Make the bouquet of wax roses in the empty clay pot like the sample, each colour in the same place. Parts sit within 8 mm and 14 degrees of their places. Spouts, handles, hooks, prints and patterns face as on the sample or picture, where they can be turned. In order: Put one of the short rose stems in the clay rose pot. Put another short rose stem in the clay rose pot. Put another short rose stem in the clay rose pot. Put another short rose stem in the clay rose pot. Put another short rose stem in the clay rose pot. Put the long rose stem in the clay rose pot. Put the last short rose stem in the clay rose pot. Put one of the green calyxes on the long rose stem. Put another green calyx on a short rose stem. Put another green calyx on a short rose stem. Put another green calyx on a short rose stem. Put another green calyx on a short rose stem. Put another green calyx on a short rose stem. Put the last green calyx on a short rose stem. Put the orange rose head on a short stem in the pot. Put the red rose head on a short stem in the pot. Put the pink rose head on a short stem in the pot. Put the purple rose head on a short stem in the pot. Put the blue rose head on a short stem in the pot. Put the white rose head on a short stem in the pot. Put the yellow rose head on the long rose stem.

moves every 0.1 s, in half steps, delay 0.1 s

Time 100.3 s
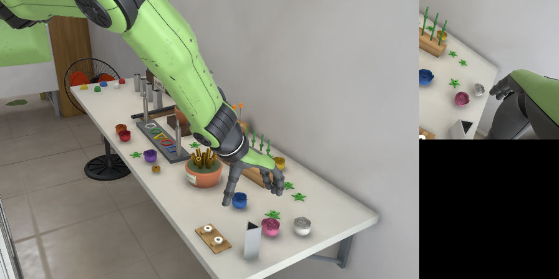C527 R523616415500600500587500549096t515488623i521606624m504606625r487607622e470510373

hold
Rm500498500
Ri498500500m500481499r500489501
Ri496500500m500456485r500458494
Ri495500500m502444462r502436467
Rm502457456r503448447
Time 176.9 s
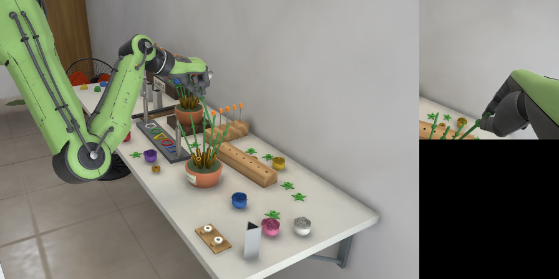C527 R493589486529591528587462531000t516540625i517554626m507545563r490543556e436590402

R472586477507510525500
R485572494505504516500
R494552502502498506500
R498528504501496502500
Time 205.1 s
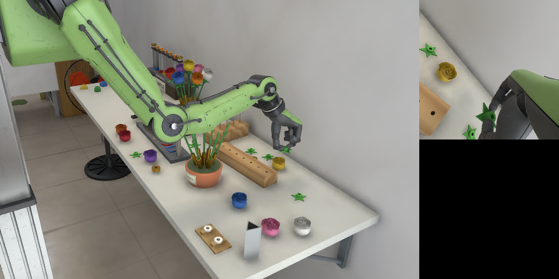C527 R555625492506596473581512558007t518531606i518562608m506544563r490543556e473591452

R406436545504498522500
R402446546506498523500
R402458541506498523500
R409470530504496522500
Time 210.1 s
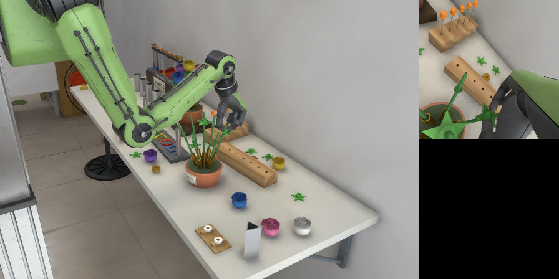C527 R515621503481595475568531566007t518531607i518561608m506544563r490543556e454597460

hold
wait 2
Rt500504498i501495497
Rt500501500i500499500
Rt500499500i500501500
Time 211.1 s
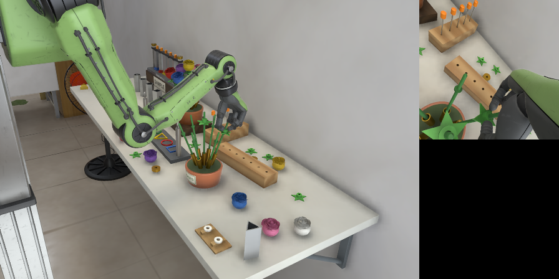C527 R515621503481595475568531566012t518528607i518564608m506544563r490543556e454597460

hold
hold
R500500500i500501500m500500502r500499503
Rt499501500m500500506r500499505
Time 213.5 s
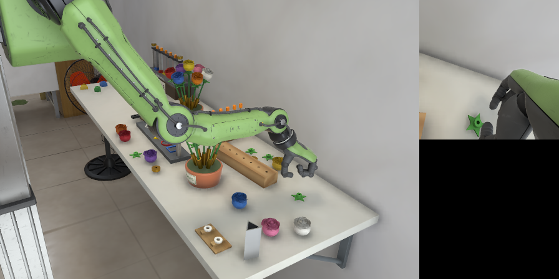C527 R568648479498600499599502510013t517527607i518566608m506543574r490540566e478588445

hold
hold
hold
R501518502500498500500
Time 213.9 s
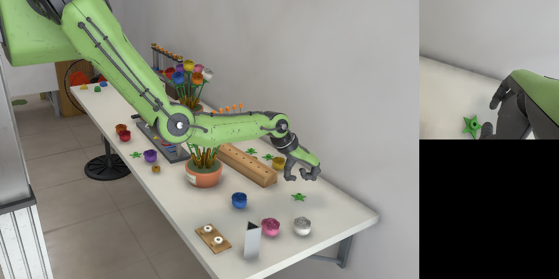C527 R569649478500600500600500509013t517527607i518566608m506543574r490540566e479587445

R502536503500496500500
R504546505500494500500
R504548502
R503542500500496500500
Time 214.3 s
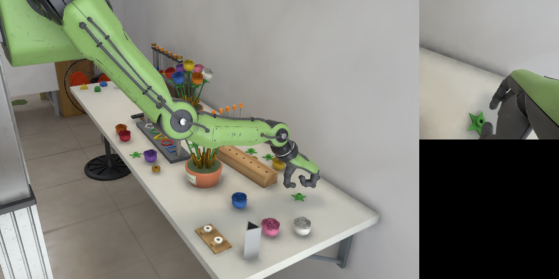C527 R570657478500600500599500512013t517527607i518566608m506543574r490540566e481586447

R502532499
R499522498500498500500
R499518498500498500500
hold
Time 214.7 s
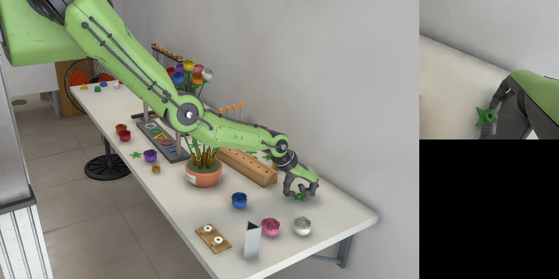C527 R570664478500600500599500514013t517527607i518566608m506543574r490540566e484583451

hold
Ri499500500
Rt500505500i500496500
R500500500i500495500
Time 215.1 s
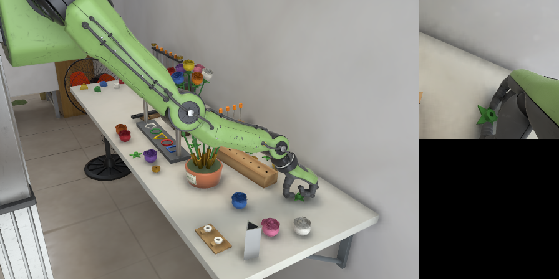C527 R570664478500600500599500514012t517528607i517566608m506543574r490540566e485582451

Ri501495500
Rt501503500i501495500
Rt500502499i500495500
Ri500495500
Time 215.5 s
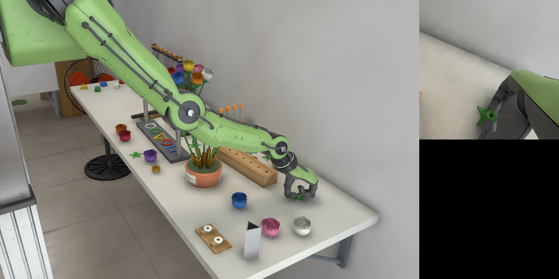C527 R570664478500600500599500514004t518532607i518560608m506543574r490540566e485582451

Rt500499499i500499499
Rt501502498i501497498m500500498r500500498
Rt501505497i501496497m500500497r500500497
Rm500500497
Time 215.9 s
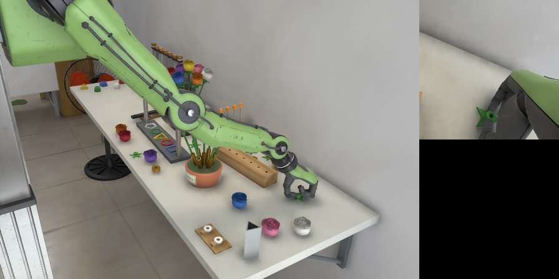C527 R570664478500600500599500514003t518532606i519559608m506543572r490541564e485582451

Rt500506498i501493497m500500497r500500497
Rm500500497r500500497
Rm500500497
Rm500500497r500501497
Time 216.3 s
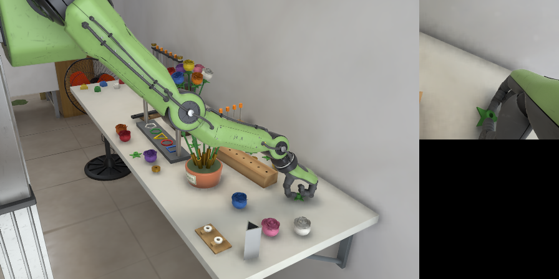C527 R570664478500600500599500514003t518533606i518558608m506543569r490541561e485582451

hold
R500498500m500500497r500501497
R500484500
R500466497500504500500
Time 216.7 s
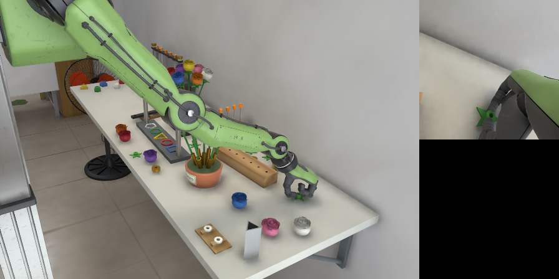C527 R570664478500600500599500514003t518533606i518558608m507543566r490542558e485582451

R496444485503510498500m500501498r500501499
R492428471504514495500
R486416455505516491500
R480406445506520485500
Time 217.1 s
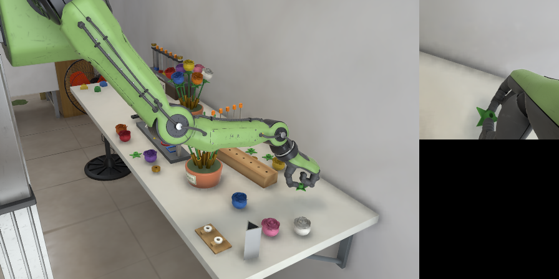C527 R569648472504600502600496504003t518533606i518558608m506544563r490543556e476589439

R470400439509520483500
R462396435510518480500
R455396436510516480500
R449398438510516480500
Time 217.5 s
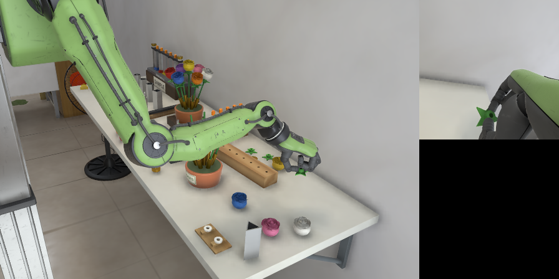C527 R563629461517598507598483491003t518533606i518558608m506544563r490543556e469591423

R443406446509514483500
R440416458509512485500
R445434475508508491500
R454456493506504495500
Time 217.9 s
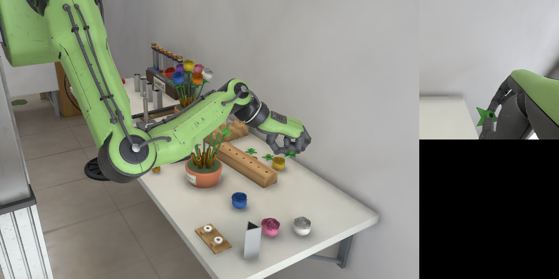C527 R550608450531594512594472480003t518533606i518558608m506544563r490543556e462582395

R471476502
R488492504
hold
hold
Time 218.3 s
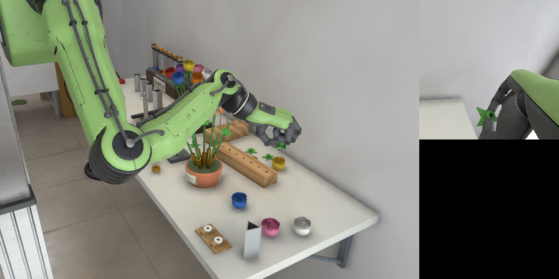C527 R546605450531594513594472479003t518533606i518558608m506544563r490543556e461580392

hold
B497500504
B488500514
B475499528
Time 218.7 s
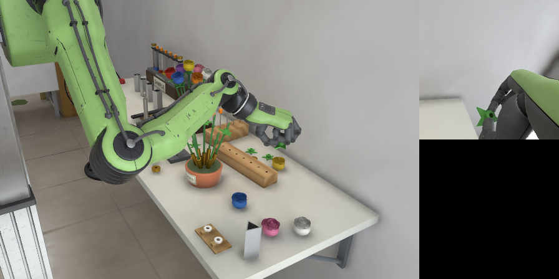C527 R546605452531594513594472481003t518533606i518558608m506544563r490543556e461580392

B463499540
R493494498 B453498550
B445497559
R497498500 B439497567
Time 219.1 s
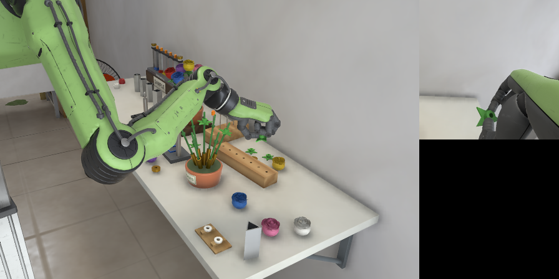C527 R530605464529594518596472495003t518533606i518558608m506544563r490543556e456580392

R500500500500498500500 B436496570
R500500500 B436496573
B438496571
B442497565
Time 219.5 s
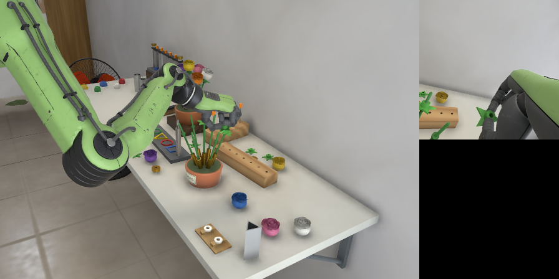C527 R506605476524594524594471516003t518533606i518558608m506544563r490543556e449580390

B449497558
R503502500 B457498548
B468498536
B480499522
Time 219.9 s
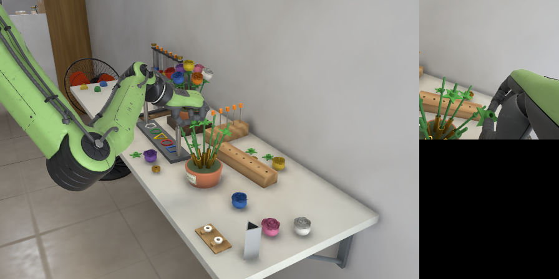C527 R488604481521594527591471530003t518533606i518558608m506544563r490543556e445580388

R502502503 B492499509
R504502502
hold
hold
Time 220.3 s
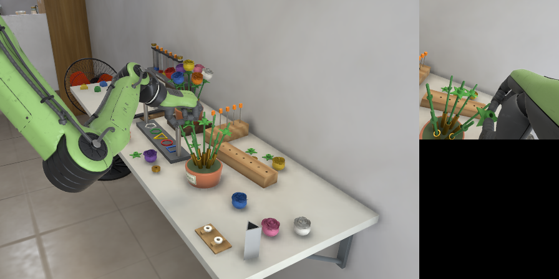C527 R487605481520594527591471531003t518533606i518558608m507544563r490543556e445580387

R499500498500500500500
hold
hold
hold
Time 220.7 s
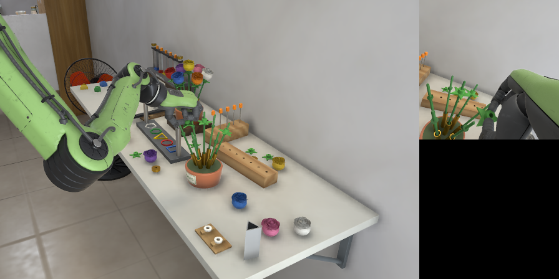C527 R487605481520594527591471531003t518533606i518558608m506544563r490543556e445580387

hold
Rt500504498i502492495m500501499r500501499
R500502500 B500500500
R508512501504506505500
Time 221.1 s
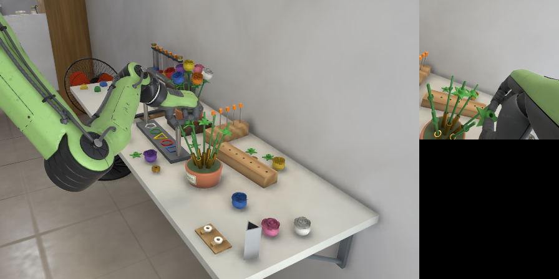C527 R487605481520594527591471532004t518533606i519558608m506545563r490543556e445580387

R517524502507512509500
R515526503509514511500
R511520501507512509500
R506510501
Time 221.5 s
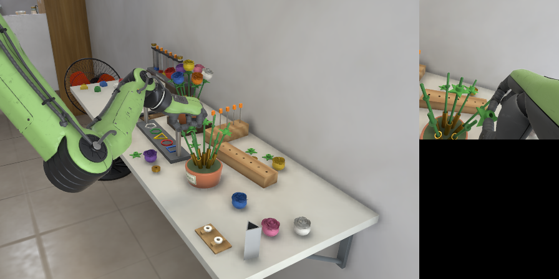C527 R490610482516594531595476522004t518533606i519558608m506545562r490544555e443582389

R502502499501502502500
hold
hold
R498502507500494497500
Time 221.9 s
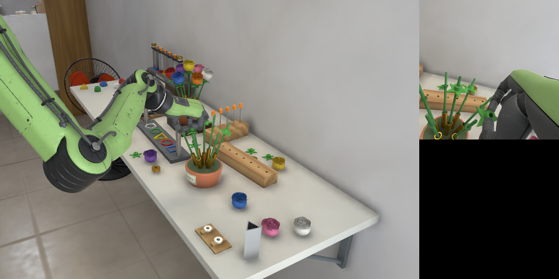C527 R490610482516594531595477520004t518533606i519558608m506545562r490544555e443582389

R495506514499486496500
R495510514498484494500
R496512511499486496500
R498508507500492497500
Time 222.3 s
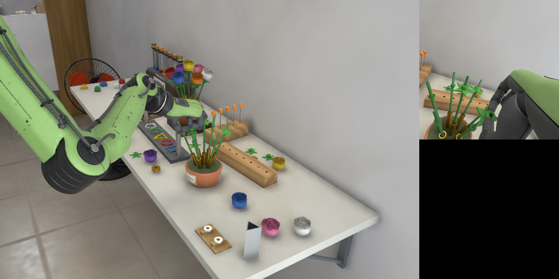C527 R490612485516593532592474530004t518533606i519558608m506545562r490544555e442583389

hold
hold
R500500500
R501504502
R501508502500498500500
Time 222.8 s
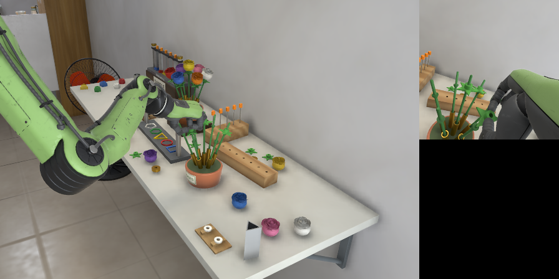C527 R490613485516593533591473531004t518533606i519558608m506545562r490544555e442583389

R501508504
R502510503499496498500
R502510503499496498500
R500510503499496498500
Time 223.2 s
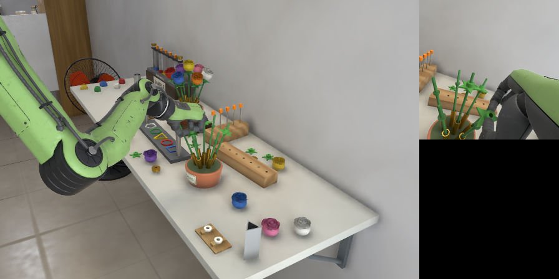C527 R490615486516593532590473533004t518533606i519558608m506545562r490544555e441583389

R501508504499496498500
R502508503
R501510504499496498500
R501510504
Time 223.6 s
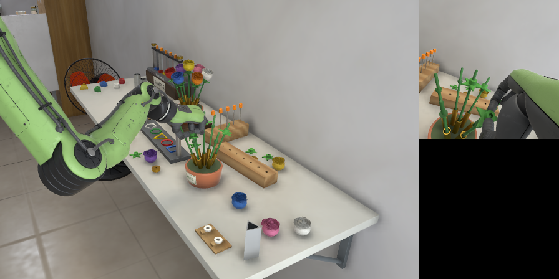C527 R490617486516593532589472536004t518533606i519558608m506545562r490544555e440584390

R502508503500498500500
R502508503500496500500
R501510504499496498500
R501510504
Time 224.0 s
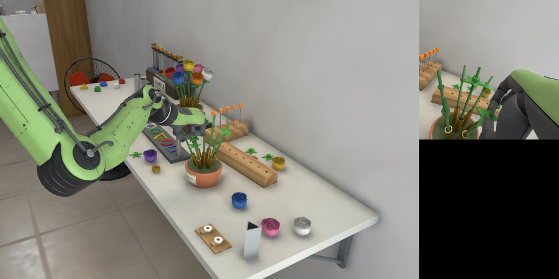C527 R491619487516593532588472539004t518533606i519558608m506545562r490544555e439585391

R502508503500498500500
R502508503502496499500
R502510503499496498500
R501510504
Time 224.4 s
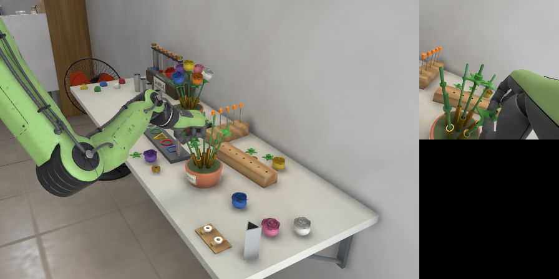C527 R491621488516593533587471540004t518533606i519558608m506545562r490544555e439586391

hold
hold
hold
hold
Rt500502499i500496498
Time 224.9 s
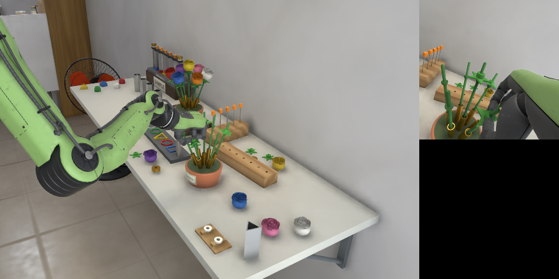C527 R491622488516593532587471541004t518533606i519558608m506545562r490544555e438586392

R500500500t500500499i500499500
Rt500498500i500501500
Rt500496501i500503500
Rt500496501i500504500
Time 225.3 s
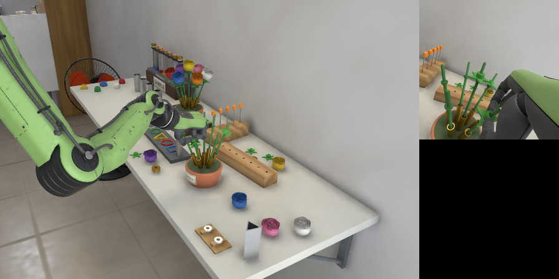C527 R491622488516593532587471541007t518531607i519560608m506545562r490544555e438586392

Rt500495500i500506500m500499503r500499502
Rt500498499i499505499m500499506r500497506
Rr500497506
Ri499501500m500500506r500498507
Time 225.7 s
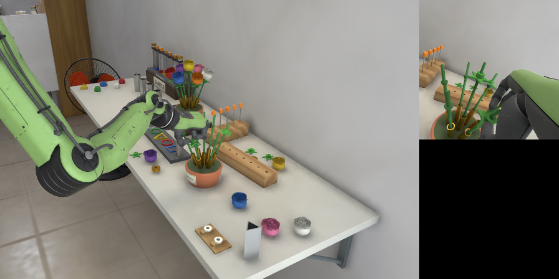C527 R491622488516593532587471541013t518527606i518565607m506544566r490541559e438586392

Rm500500506r500499505
Rr500500504
Rm500500503
hold
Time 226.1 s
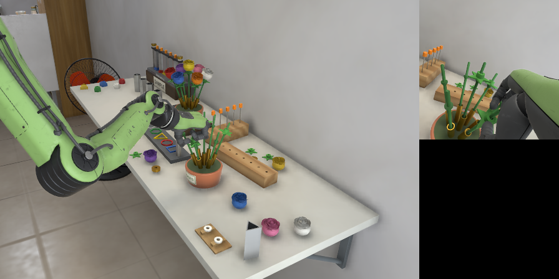C527 R491622488516593532587471541013t518527606i518566608m506544573r490540566e438586392

hold
R497478492501506502500
R490456487502512503500i500501500m500500501
R481446495502512503500
R470450513500506503500
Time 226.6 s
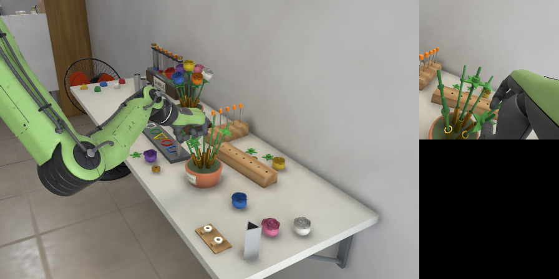C527 R490616487516593532589472536013t518527606i518566608m506544574r490540566e440584391

R453466547492486496500
R437488579485466491500
R430510593480456488500
R432528591476452486500
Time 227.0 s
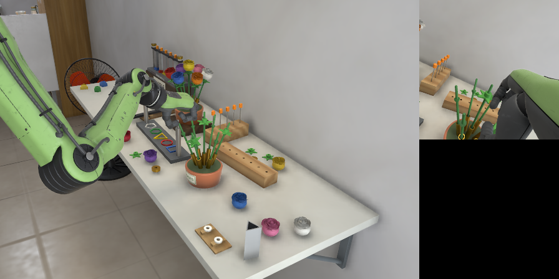C527 R479610498516595528582472550013t518527606i518567608m506544574r490540566e431593405

R432550588471450485500
R432566586469448486500
R431576584470450488500
R430582580473450488500
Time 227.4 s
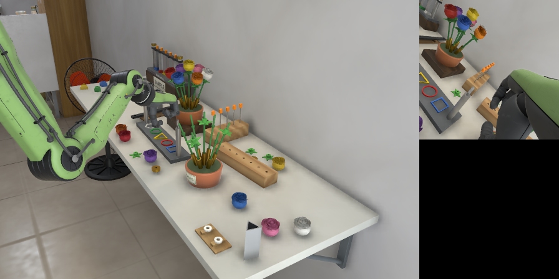C527 R465622516518598513555479581013t518527606i518567608m506544574r490540566e416599426

R426582578474450490500
R424580575477452490500
R424570569481456492500
R429560558484460492500
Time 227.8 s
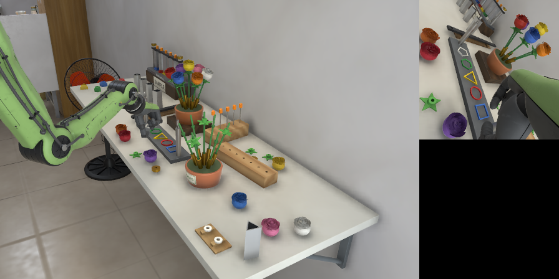C527 R450639532522597502521493598013t518527606i518567608m506544574r490540566e405597442

R443546544489468493500
R459532529494478495500
R478516514
hold
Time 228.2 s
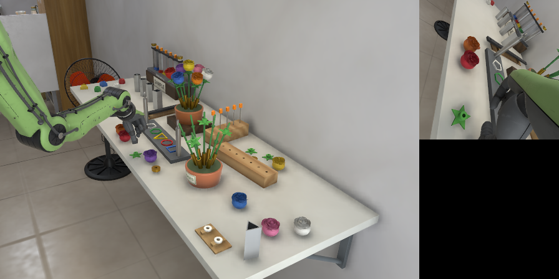C527 R440648540526597500501500600013t518527606i518567608m506544574r490540566e402595448

hold
hold
R495518504498500501500
R491536505
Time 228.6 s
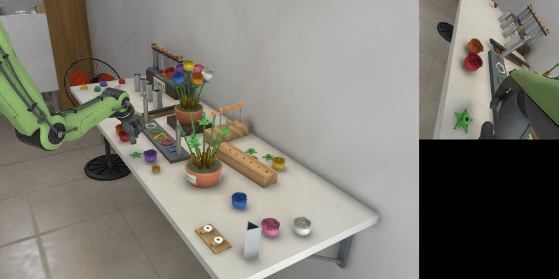C527 R439648540526597500500500600013t518527606i518567608m506544574r490540566e402595449

R494546505
R498548504
R500542503
R500532500
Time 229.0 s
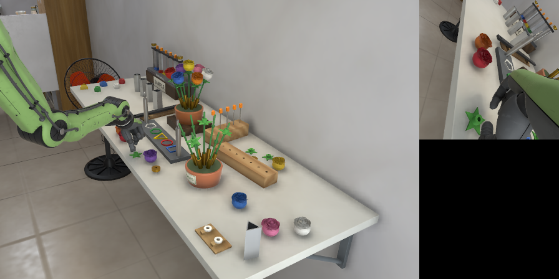C527 R438658541525597500499501600013t518527606i518567608m506544574r490540566e403593451

R500524500
R499518498
R499510498
R500504500
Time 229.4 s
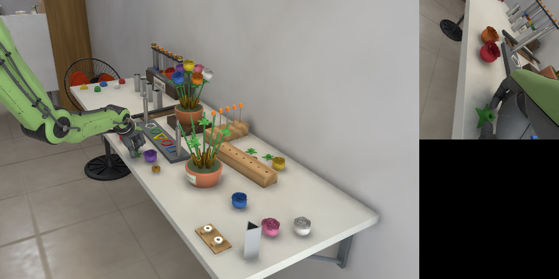C527 R438663541526597500499501600013t518527606i518567608m506544574r490540566e404593453

hold
Rt500504500i500496500
Rt500505500i500495500
hold
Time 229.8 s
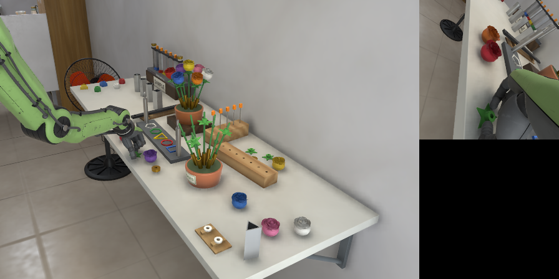C527 R438664541526597500499500600011t518529606i518565607m506544574r490540566e404592453

Ri500495500
Ri501496501
Rt500502500i501496501
Rt500499500i500500499
